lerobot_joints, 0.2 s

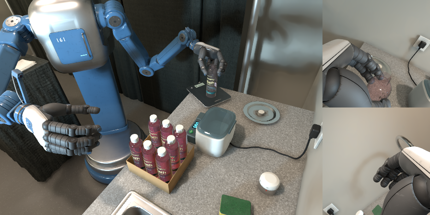R joints 62 19 -51 87 -111 32 -116, 861 165 358, -6 96 -27, 98 10 14, 90, tips 21 11 177, 30 122 178, 6 122 178, -18 123 172, -39 126 155. L joints -18 15 66 132 48 -69 58, 433 698 163, 82 -24 -52, -28 -96 0, 46, tips 25 -37 176, 36 -102 179, 9 -107 177, -14 -61 79, -31 -59 72. Torso joints 435. Camera 1330 310 749, -76 9 -64, 19 98 -10
{"right_j1.pos": 61.6, "right_j2.pos": 19.3, "right_j3.pos": -50.5, "right_j4.pos": 86.8, "right_j5.pos": -110.8, "right_j6.pos": 32.2, "right_j7.pos": -116.1, "right_grip.pos": 66, "right_thumb_x.pos": 21.0, "right_thumb_y.pos": 10.7, "right_thumb_z.pos": 176.8, "right_index_x.pos": 29.6, "right_index_y.pos": 121.9, "right_index_z.pos": 177.8, "right_middle_x.pos": 5.6, "right_middle_y.pos": 121.9, "right_middle_z.pos": 178.1, "right_ring_x.pos": -17.6, "right_ring_y.pos": 122.8, "right_ring_z.pos": 172.4, "right_little_x.pos": -39.3, "right_little_y.pos": 126.0, "right_little_z.pos": 154.8, "left_j1.pos": -18.4, "left_j2.pos": 15.0, "left_j3.pos": 65.9, "left_j4.pos": 132.4, "left_j5.pos": 48.0, "left_j6.pos": -69.1, "left_j7.pos": 57.6, "left_grip.pos": 33, "left_thumb_x.pos": 25.0, "left_thumb_y.pos": -37.3, "left_thumb_z.pos": 175.8, "left_index_x.pos": 35.8, "left_index_y.pos": -101.9, "left_index_z.pos": 178.7, "left_middle_x.pos": 8.6, "left_middle_y.pos": -106.5, "left_middle_z.pos": 177.3, "left_ring_x.pos": -14.2, "left_ring_y.pos": -61.0, "left_ring_z.pos": 79.0, "left_little_x.pos": -31.4, "left_little_y.pos": -59.3, "left_little_z.pos": 71.8, "t1.pos": 434.9}

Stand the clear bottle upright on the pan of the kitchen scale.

{"right_j1.pos": 61.7, "right_j2.pos": 19.2, "right_j3.pos": -50.5, "right_j4.pos": 86.8, "right_j5.pos": -110.9, "right_j6.pos": 32.3, "right_j7.pos": -116.0, "right_grip.pos": 66, "right_thumb_x.pos": 20.9, "right_thumb_y.pos": 11.0, "right_thumb_z.pos": 176.8, "right_index_x.pos": 29.8, "right_index_y.pos": 121.9, "right_index_z.pos": 178.5, "right_middle_x.pos": 5.6, "right_middle_y.pos": 122.6, "right_middle_z.pos": 178.1, "right_ring_x.pos": -17.5, "right_ring_y.pos": 123.0, "right_ring_z.pos": 172.4, "right_little_x.pos": -39.4, "right_little_y.pos": 126.0, "right_little_z.pos": 154.8, "left_j1.pos": -18.4, "left_j2.pos": 15.2, "left_j3.pos": 65.7, "left_j4.pos": 132.2, "left_j5.pos": 47.6, "left_j6.pos": -69.8, "left_j7.pos": 58.0, "left_grip.pos": 22, "left_thumb_x.pos": 25.0, "left_thumb_y.pos": -44.3, "left_thumb_z.pos": 174.8, "left_index_x.pos": 33.8, "left_index_y.pos": -93.9, "left_index_z.pos": 177.7, "left_middle_x.pos": 8.2, "left_middle_y.pos": -105.2, "left_middle_z.pos": 176.6, "left_ring_x.pos": -14.3, "left_ring_y.pos": -61.3, "left_ring_z.pos": 78.6, "left_little_x.pos": -30.3, "left_little_y.pos": -59.3, "left_little_z.pos": 72.5, "t1.pos": 434.3}
